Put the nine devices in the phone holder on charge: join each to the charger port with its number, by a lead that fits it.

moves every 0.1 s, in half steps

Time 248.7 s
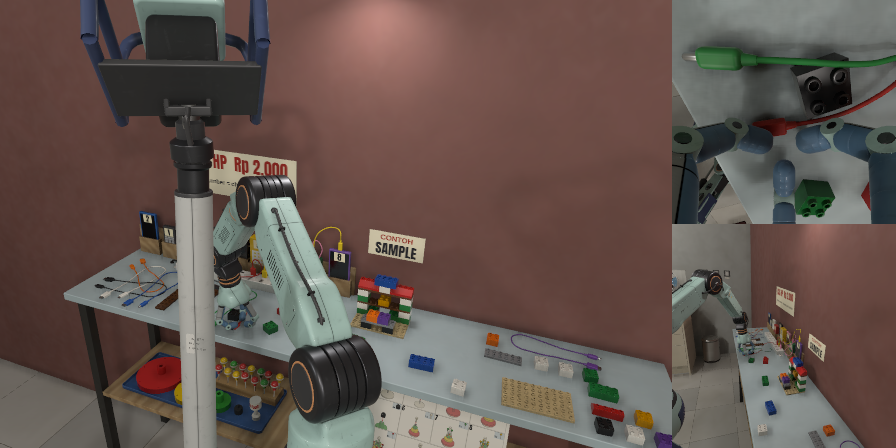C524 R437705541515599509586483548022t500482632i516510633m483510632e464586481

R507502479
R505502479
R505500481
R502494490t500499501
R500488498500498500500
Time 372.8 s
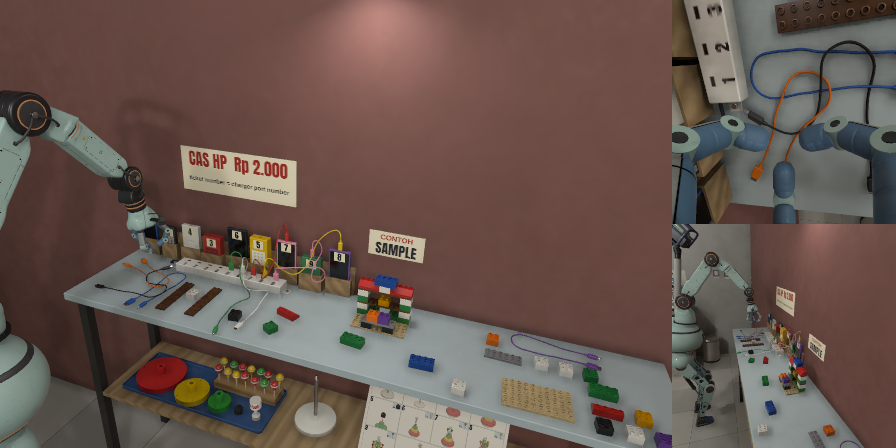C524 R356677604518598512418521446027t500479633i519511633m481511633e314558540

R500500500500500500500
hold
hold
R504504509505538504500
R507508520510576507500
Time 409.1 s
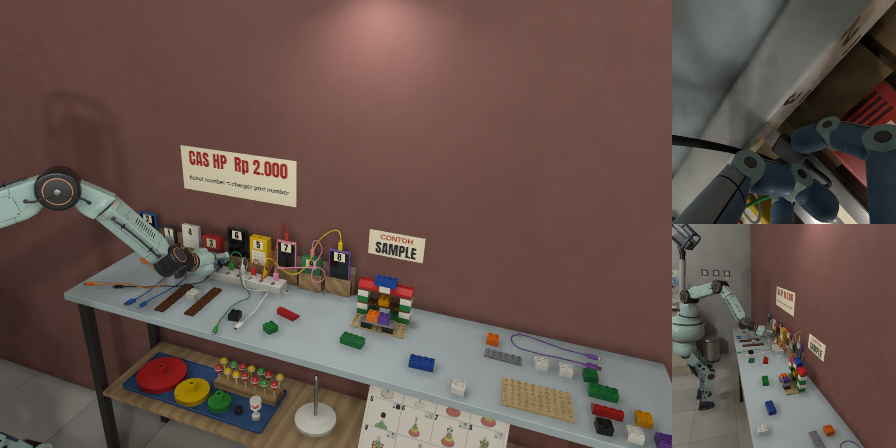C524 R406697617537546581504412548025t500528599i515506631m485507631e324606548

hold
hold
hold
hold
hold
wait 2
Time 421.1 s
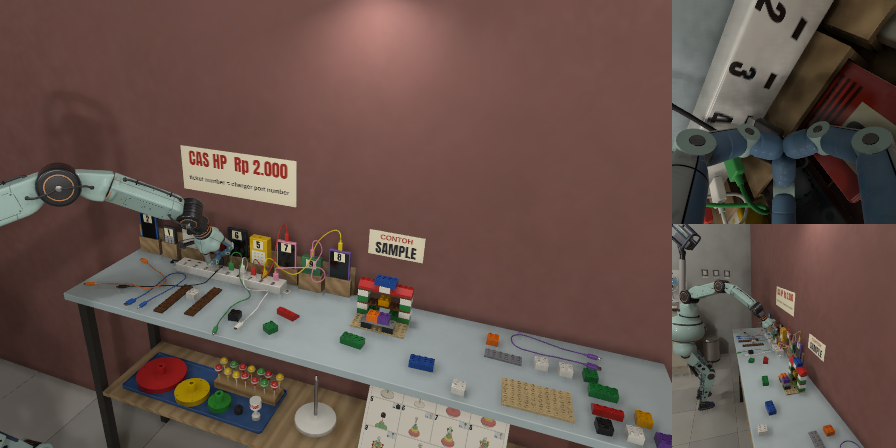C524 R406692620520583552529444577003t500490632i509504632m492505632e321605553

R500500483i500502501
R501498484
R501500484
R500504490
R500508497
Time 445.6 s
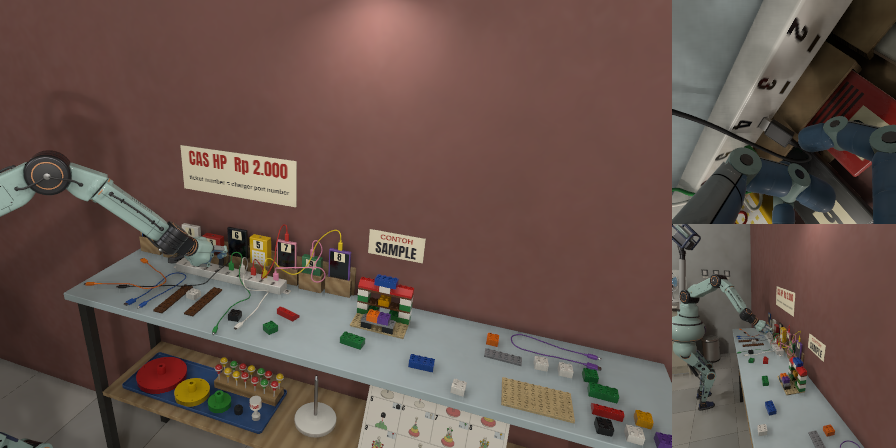C524 R402691614530564570520423561031t500528604i518511633m481510633e320596548

hold
hold
hold
R501514504
R503526510499500498500
R505524514
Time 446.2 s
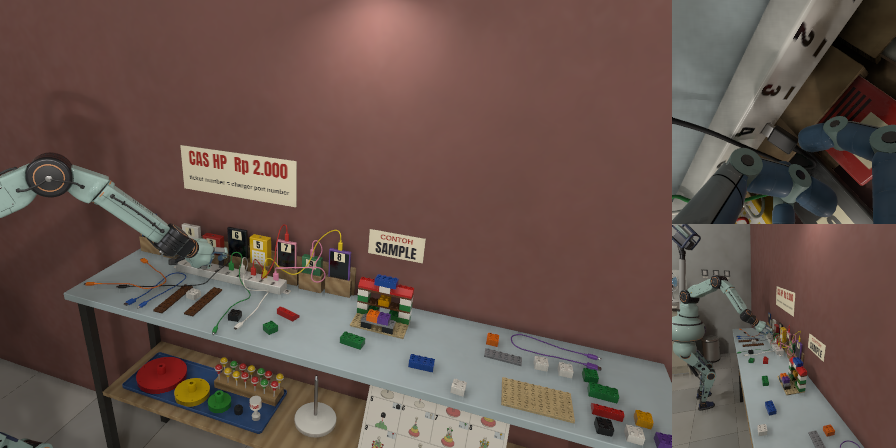C524 R403694615531564570519423561031t500528602i518511633m481510633e320598548

R505514514
R509504509
R511502502t500500499
R513502501
R512502503
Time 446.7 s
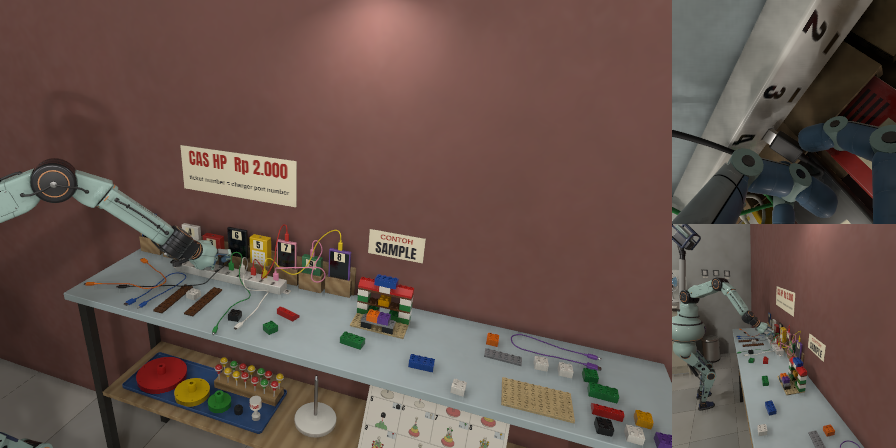C524 R405696617531564570519424562031t500528602i518511633m481510633e322602549

R509504509
R507504510t500500501
R503504508
hold
Rt500500499
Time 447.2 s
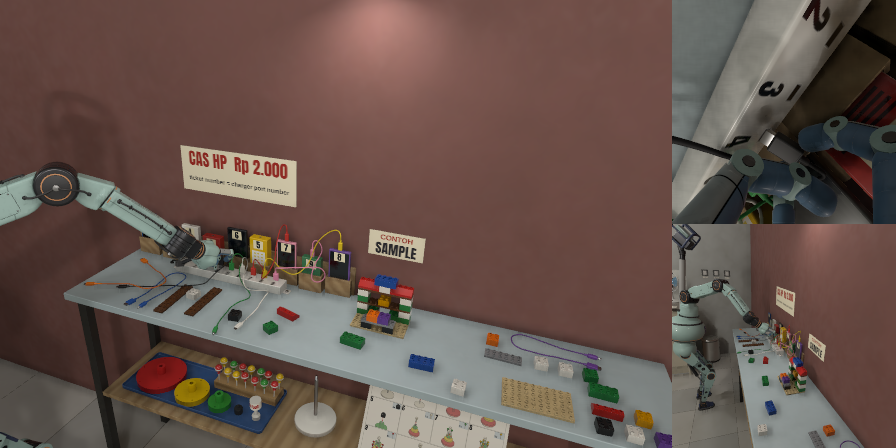C524 R406697619531564570519424561031t500528602i518511633m482510633e322604550

Rt500500498
R502502499500498500500t500501500
R503504500500492500500t500500501
R503504500500486500500
R503504500
R501504502501496502500
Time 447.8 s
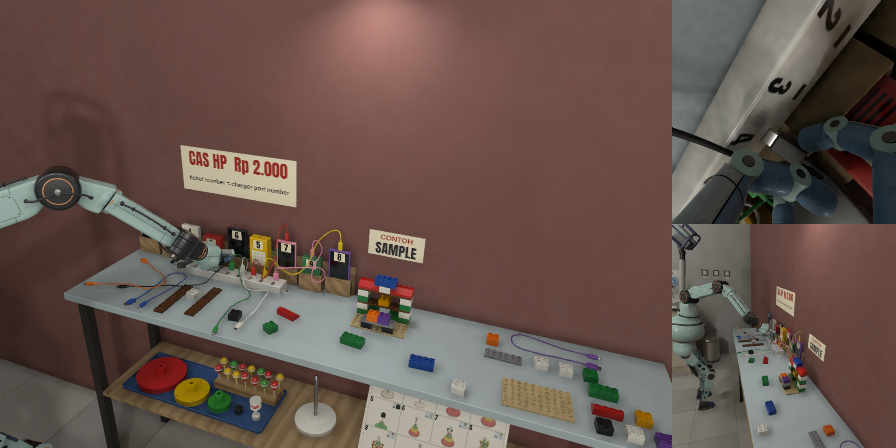C524 R407697619527564572515423563031t500528603i518511633m482510632e324606549

hold
Rt500500499
Ri494496502m506496502
Rt500501500
Rt500500501i489494492m511493492
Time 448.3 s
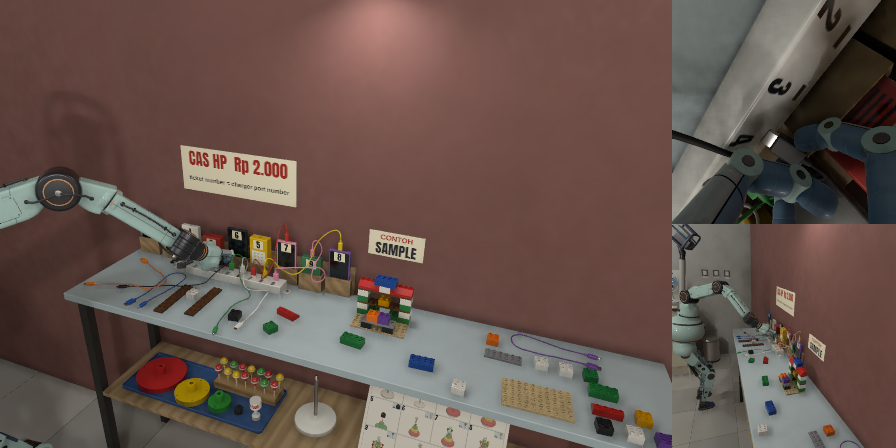C524 R407697619526564572515423562026t500529602i515508635m485509635e324607549

Ri488494492m511493492
Rm511494492
Rt500500499i490497496m510497496
Rt500500498
hold
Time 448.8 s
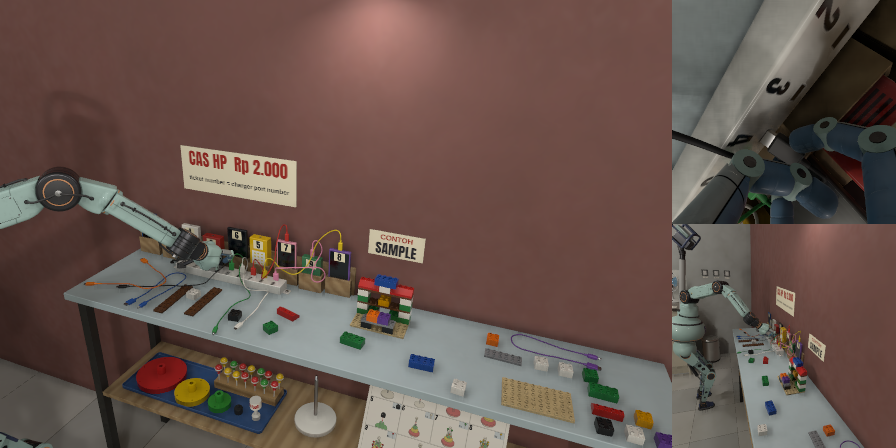C524 R407697619526564572515423562023t500528601i514506633m486506633e324607549

hold
hold
R499502498512502496500
R499502496523506491500
R498502494526508488500
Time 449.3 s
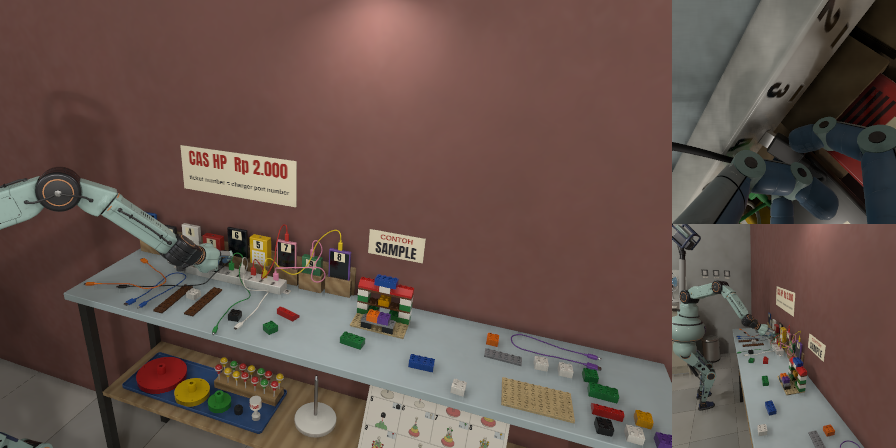C524 R407697619531555578513416553023t500528601i514505633m486506633e324607548

R497502492526508488500
R498502494526508488500
R500504493523506491500
R500504493515504494500
R499504496
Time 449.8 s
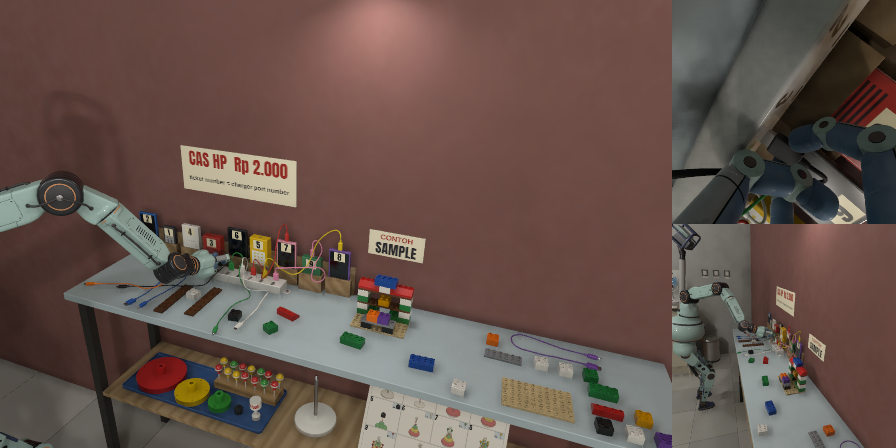C524 R406696618539537584508407537023t500528600i514505633m486506633e325609547

Rt500498498
Rt500497499
Rt500496500
R502506499t500496501
Rt500495501
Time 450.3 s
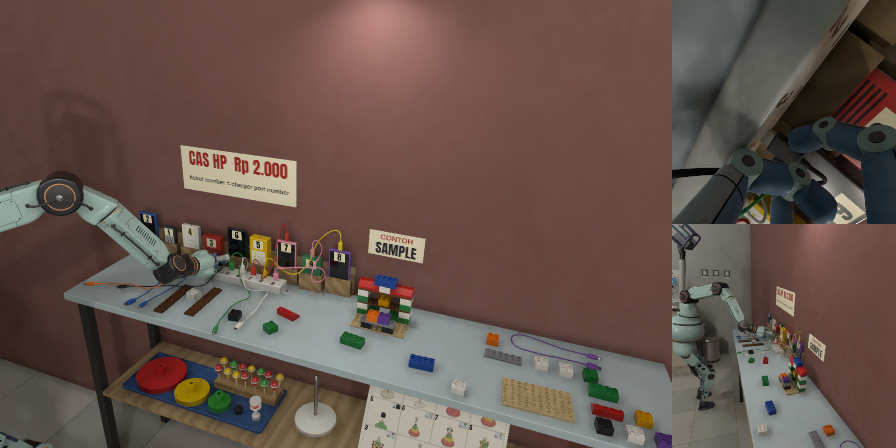C524 R406696617539537584508407537021t500526598i514505633m486505633e325609547

R500502500498498497500
R500500503497494492500
R500500503498490487500t500504499
R500500503495488484500t500507495
R501502504t500509492
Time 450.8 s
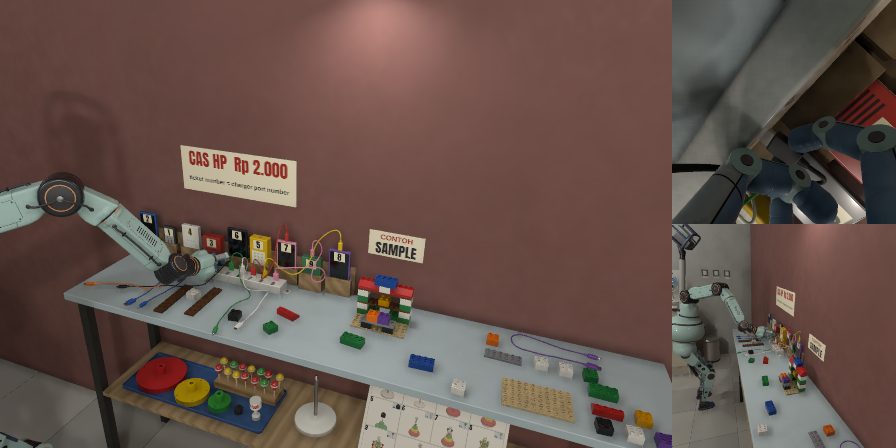C524 R406696618536537586497409541022t500527596i514505633m486505633e326610547

R501504502t500508492
R500506500t500502503
R500508497t500498509
hold
R500506497500500500500
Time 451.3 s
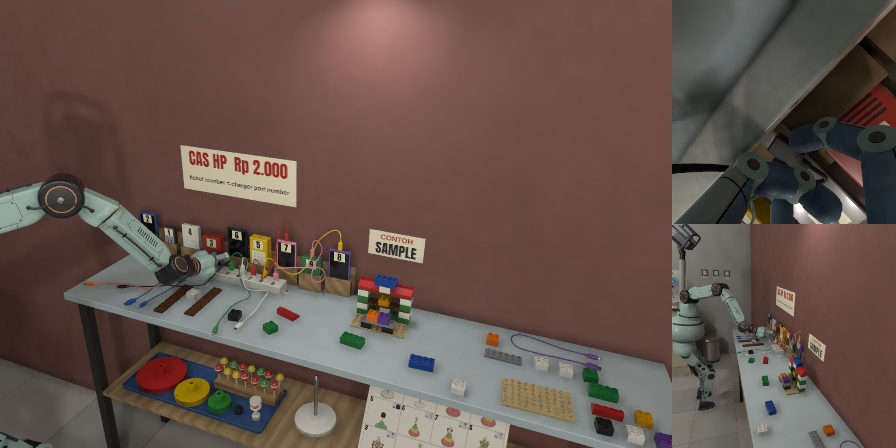C524 R406697618536536586496409540023t500530600i514505633m486506633e326611547

R500504500
hold
R500504500498500501500
R500504497494500505500
R499504496485500511500
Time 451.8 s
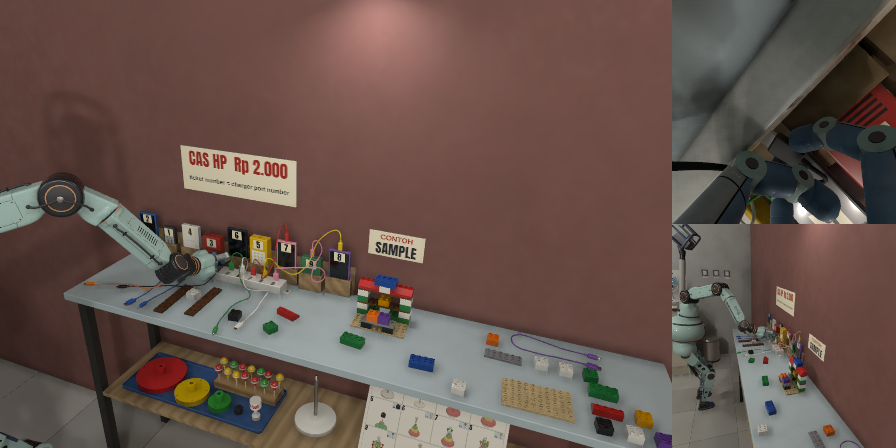C524 R406697618535540585498410543023t500529600i514505633m486506633e326610547

R501502494482500513500
R501502494484500512500
R502504496487500507500
R502506496
R503508498
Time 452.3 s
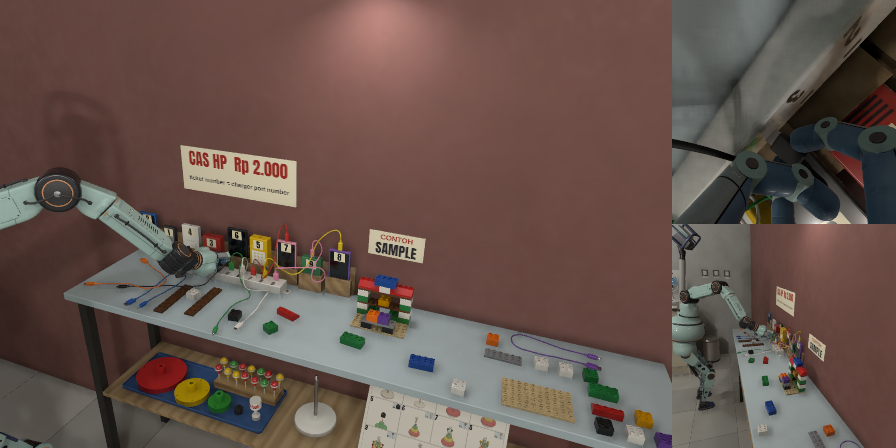C524 R406697617532550580503415552024t500529601i514506633m487507633e325607547

R503510498
hold
hold
hold
R502508499
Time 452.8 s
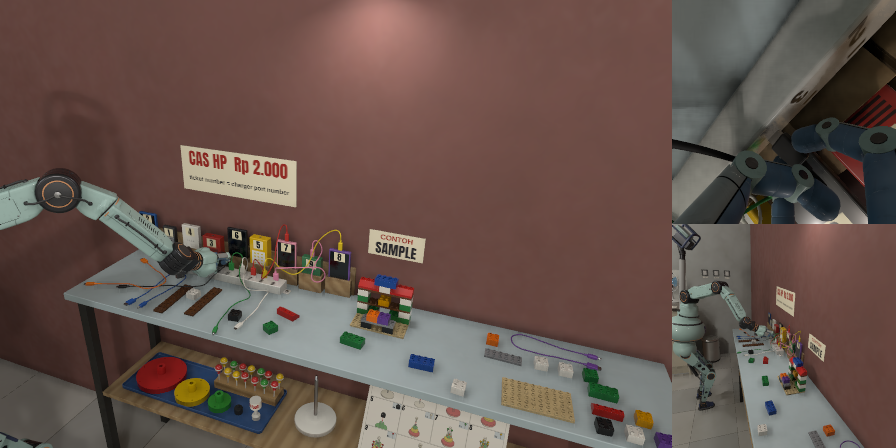C524 R406698617532550580503415552024t500529600i514507634m487507633e325607547

R502510499
R502512499
R500512497
R502512499
R501512502
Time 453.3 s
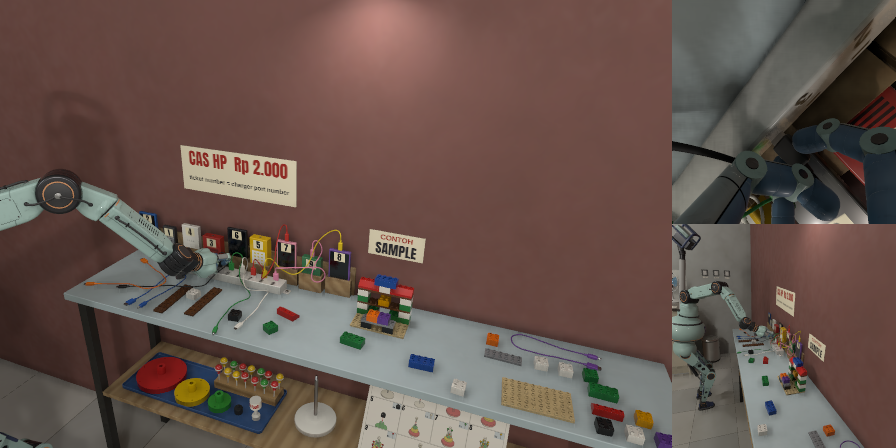C524 R406698617532550580503415552024t500529601i514508634m486507633e325608547

R501512502
hold
hold
R502506499497500502500t500484516i497498499m503500499
R500502500492500503500t500446534i504502499m496504500
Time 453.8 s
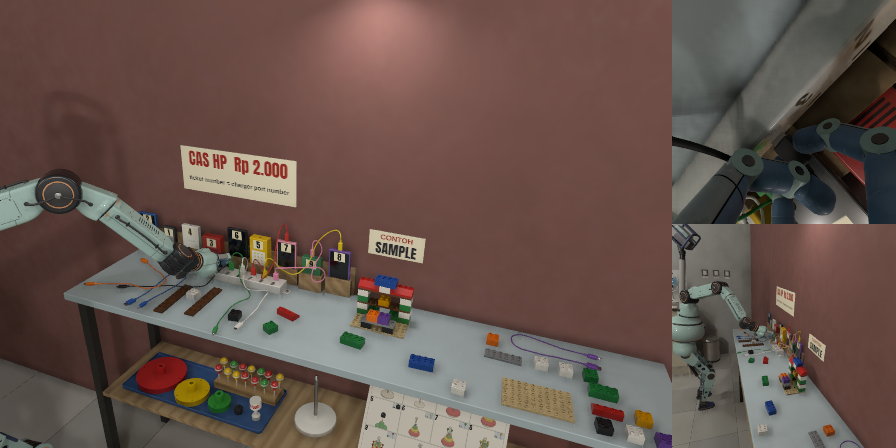C524 R406698616532552579504416554020t500523608i515508634m486507633e325608547

R499500498486500508500t500434531m495505499
R496504495480500510500t500444521i503503498m495505499
R496520495474500512500t500460512i502502499
R497524492473502514500t500471510i500501500m499500500
R500504500478506518500t500477508
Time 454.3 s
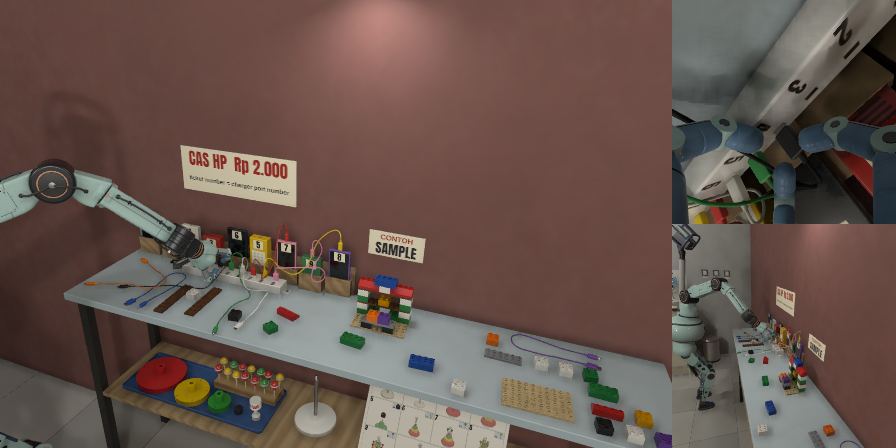C524 R405696614527571565512430571030t500473630i518511632m481511632e322602548

R500484507479512522500t500488506i496498498m503498498
R501480509482514523500t500501501i492495495m508495495
R505480511484514519500t500514496i488492492m512493492
R505486506489508513500t500515495m510494494
Rt500502500i506503504m495503504
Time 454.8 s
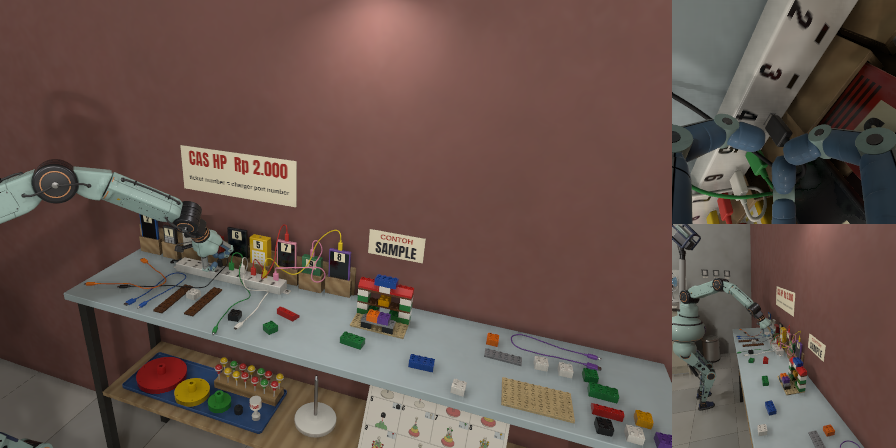C524 R406692616520583552529444577011t500477630i507504626m492505625e321603551

Rt500504502m491505507
hold
hold
hold
hold
